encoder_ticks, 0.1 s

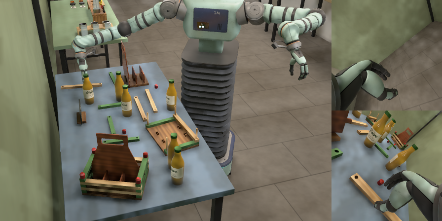R joints 3 61 22 55 116 -86 -45, 356 -657 52, 1 1 -100, 91 40 1, 44, tips 13 11 104, 18 67 105, 4 67 105. L joints 46 91 -34 113 92 -105 114, 472 445 262, 0 0 -100, -70 -72 0, 34, tips 13 -16 104, 18 -63 106, 3 -63 105. Torso joints 277. Base. Camera 2025 229 1019, -81 -20 -54, -24 97 -1
2086,2744,2295,2673,3364,1069,1541,44,13,11,104,18,67,105,4,67,105,2571,3081,1661,3330,3097,857,3349,34,13,-16,104,18,-63,106,3,-63,105,277,0,0,2048

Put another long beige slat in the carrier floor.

2090,2726,2288,2660,3339,1092,1520,33,13,16,104,18,62,105,4,62,105,2571,3081,1661,3330,3097,857,3349,35,13,-15,104,18,-63,106,3,-63,105,277,0,0,2048
